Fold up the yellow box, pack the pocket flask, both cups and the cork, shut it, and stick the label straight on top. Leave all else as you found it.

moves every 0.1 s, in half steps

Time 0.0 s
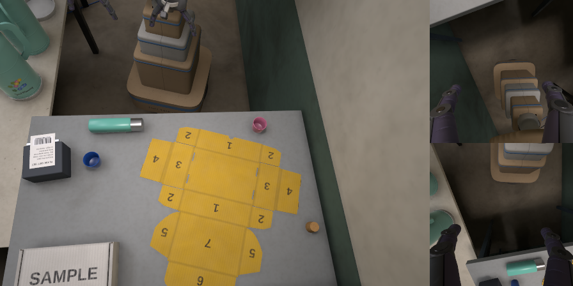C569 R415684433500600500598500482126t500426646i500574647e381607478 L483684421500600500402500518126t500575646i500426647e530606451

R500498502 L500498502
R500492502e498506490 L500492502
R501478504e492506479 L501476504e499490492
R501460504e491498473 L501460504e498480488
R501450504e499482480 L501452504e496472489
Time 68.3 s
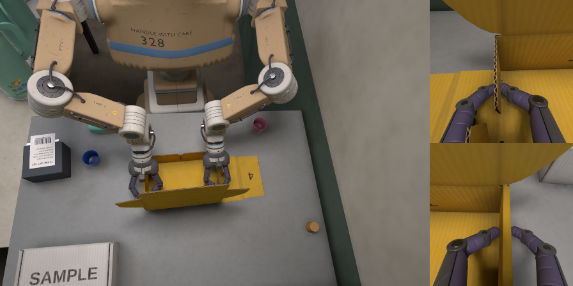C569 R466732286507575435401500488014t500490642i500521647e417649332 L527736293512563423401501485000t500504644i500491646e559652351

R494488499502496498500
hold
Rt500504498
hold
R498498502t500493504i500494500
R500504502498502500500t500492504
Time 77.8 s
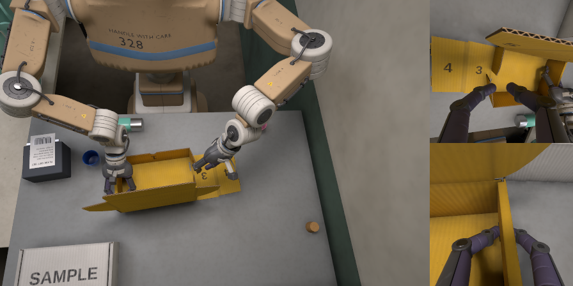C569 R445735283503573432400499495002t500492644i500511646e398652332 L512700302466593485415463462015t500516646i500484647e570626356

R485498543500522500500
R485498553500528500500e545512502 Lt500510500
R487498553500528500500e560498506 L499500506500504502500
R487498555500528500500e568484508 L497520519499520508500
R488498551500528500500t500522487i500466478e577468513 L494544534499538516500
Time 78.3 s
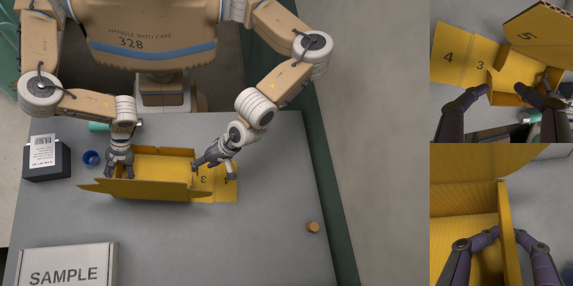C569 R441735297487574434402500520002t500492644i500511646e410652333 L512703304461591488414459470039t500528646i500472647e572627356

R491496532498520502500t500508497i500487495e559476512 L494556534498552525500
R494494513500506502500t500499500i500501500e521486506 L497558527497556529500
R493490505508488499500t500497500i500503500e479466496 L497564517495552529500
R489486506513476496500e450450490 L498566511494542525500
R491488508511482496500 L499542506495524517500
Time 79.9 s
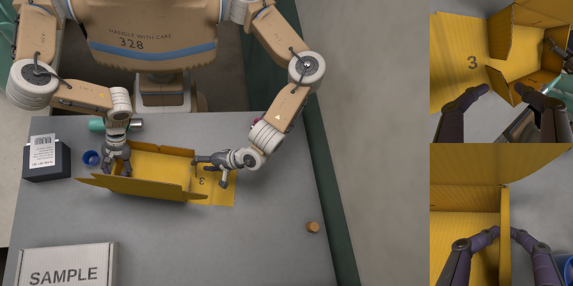C569 R440733300491578438401500514005t500491645i500512646e410641334 L511720310439579508422438511040t500529646i500472647e575643354

R498498502496498501500i500459471 L494498503
R497502505484500503500t500528482i500459471e535510504 L479498497500498500500
R495506507474500504500e564516515 L460496493
R497502507478500504500t500527483 L450496490500498500500
L444496491
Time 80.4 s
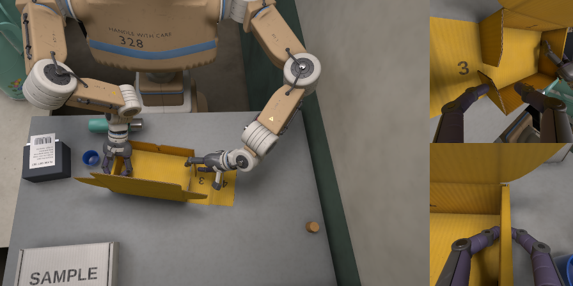C569 R439734300490569428401499513002t500492644i500511645e419643336 L504720308439579508422438510040t500529646i500472647e571643352

L439500500
L441496510
L448496525
L454496530
L474496523
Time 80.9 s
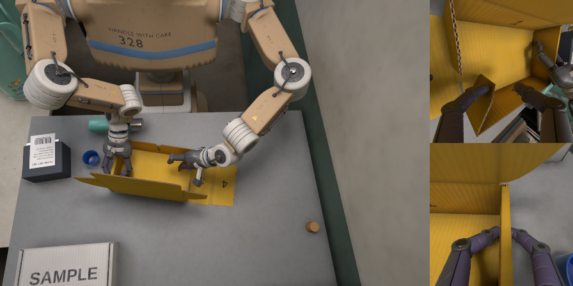C569 R439734300489570429401499514002t500492644i500511645e419643335 L490720311439579508422439510040t500528646i500472647e565645350

L493496507
L532498484
L566498470
L585496485
L585490508498500500500t500495500i500506500
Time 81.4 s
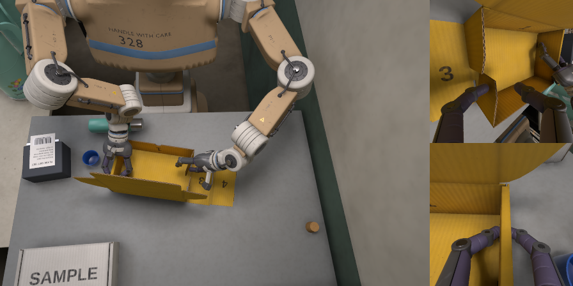C569 R439734300490570429401499514002t500492644i500511645e419643336 L501720308439579508422438509040t500529646i500472647e569644351

R496502503495500493500 L548452520484500501500t500489500i500512500
R494502503494500487500 L502410522472500501500t500491500i500508500
R492500503494500489500 L479386522467494500500t500492498i500513496
L479384522469488499500t500497500i500504500
R496502503 L489388518474486500500t500490497i500515495
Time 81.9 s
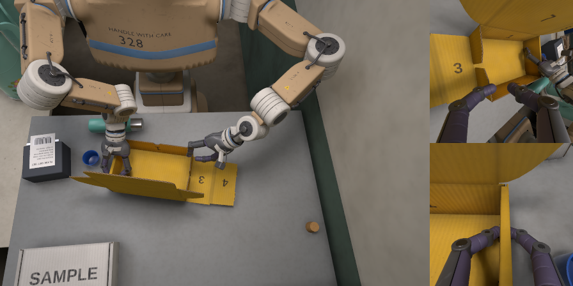C569 R439734301494570428401505514002t500492644i500511645e416643335 L505702312438578490422441519016t500517645i500484645e585634363

L502406510480484499500t500500501i500499502
L531464493488482500500t500492497i500513495
L562528473494480501500t500504502i500493503
L579564464502476500500i500494502
L579568462508474499500
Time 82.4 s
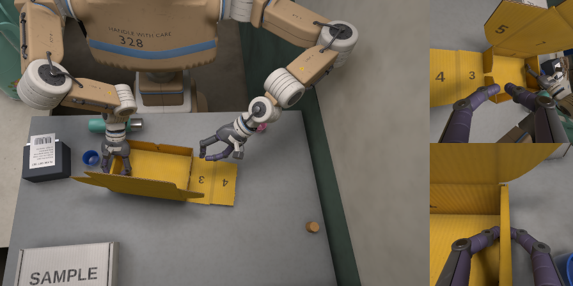C569 R439734301494570428401505514002t500492644i500511645e416643335 L516694308443576469419443511010t500514645i500488645e593634371

L577568462514472498500
L575568463520470497500
L575568463525468494500
L571566463529468491500
L566578468535474490500
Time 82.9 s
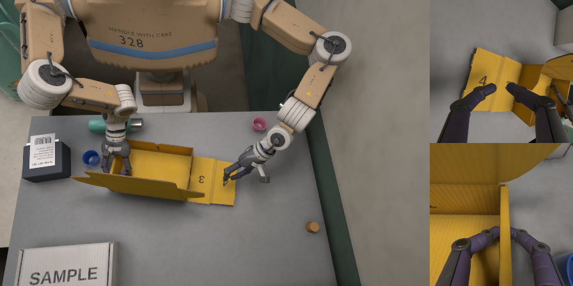C569 R439734301494570428401505514002t500492644i500511645e416643335 L537714297454584471418448477015t500516646i500484646e591640367

L550580475535482492500
L526550487521490494500
L508516497
hold
hold
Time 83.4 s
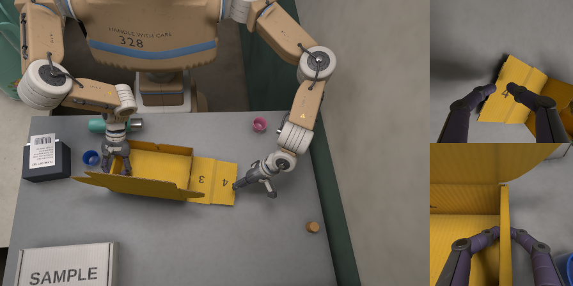C569 R439734301494570428401505514002t500492644i500511645e416643335 L544725294460590482419456462015t500516646i500484646e583644360

hold
hold
hold
L496494503
hold
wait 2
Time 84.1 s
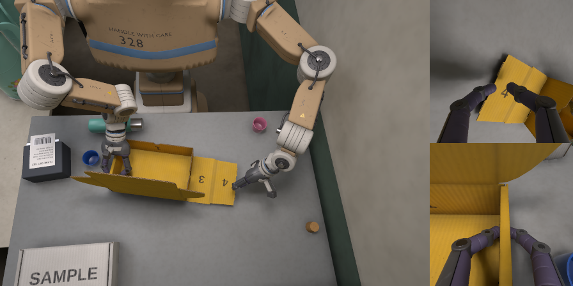C569 R439734301494570428401505514002t500492644i500511645e416643335 L544725294460590481419456462015t500516646i500484646e583643360

L492528503494500513500t500509500i500491500
L485554505488500524500
L465538508489498520500i500492500
L444494508t500503500
L446454507498500502500
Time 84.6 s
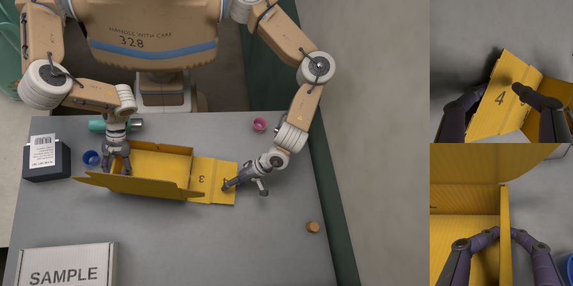C569 R439734301494570428401505514002t500492644i500511645e416643335 L535730295450583476425444465034t500525646i500475647e586651362

R496502503496498501500 L465428506498500502500
R500502502497500509500 L469420507499500504500
R502502502498500514500 L463420508499500504500
R502502502496500513500 L453426508499500504500
L444430508499500506500
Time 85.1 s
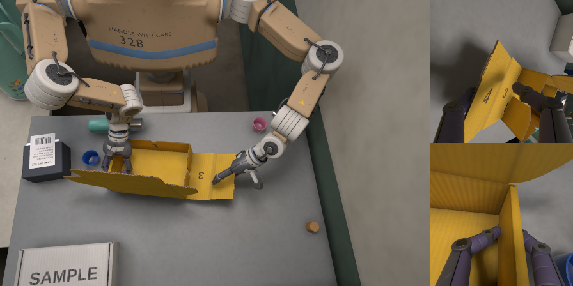C569 R439734301489569428401499513002t500493644i500512645e419644336 L527713296447581475427442465035t500526646i500474647e587643363

L437440509499502506500i500502500
L431450510497502505500
L423458511
L417466512i500504499
L415478511500500502500
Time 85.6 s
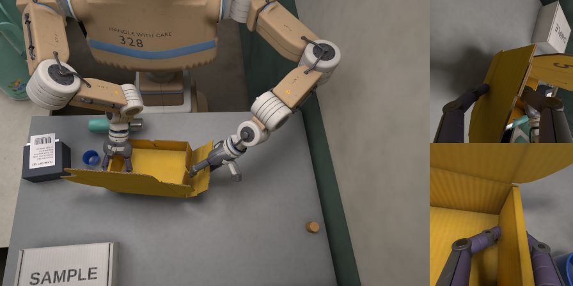C569 R439734301489568428401498513002t500494643i500512646e420644336 L506700299445579474428439467035t500526646i500474647e582639360

Rt500525484i500457469 L420488510i500504499
L448494507
L487498504i500504499
L536502498
L576506493
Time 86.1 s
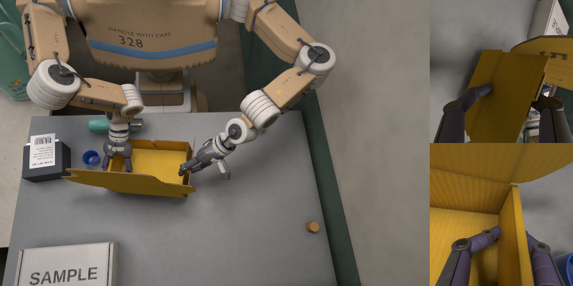C569 R439734301489568428401498513002t500493643i500512646e420644336 L501700299444579474429439466034t500526646i500475646e578639357

L594518490500500500500
L592530490502498498500e535504524
L587536487500494498500i500501500e528510523
L586536483498488500500t500495500i500505500
L588538481498484500500i500504501
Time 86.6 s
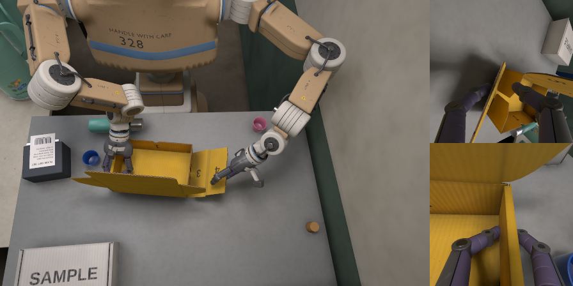C569 R440734301489568428401498513002t500493643i500512645e420644336 L525708295445579471430438463030t500525646i500478646e588642365

L586538481498484502500t500495500
L582544482498484502500t500495500i500504500
L576554483498484502500t500495500i500504500
L549570490498484502500t500496499i500507498
L520578497498486500500t500487495i500520492
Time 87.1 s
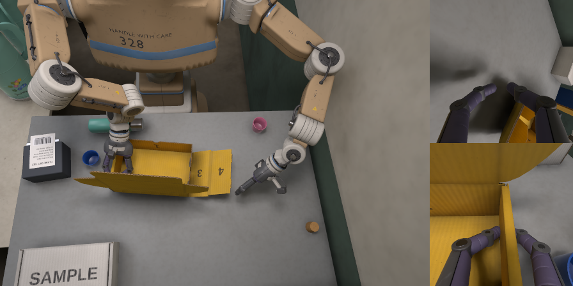C569 R440734301489568428401498513002t500493644i500512645e420644336 L546724290448577463438436454013t500516646i500486646e593650369

L504554501498490500500t500495498i500507497
L498518502t500489496i500514494
Lt500506503i500490504
hold
L497494507
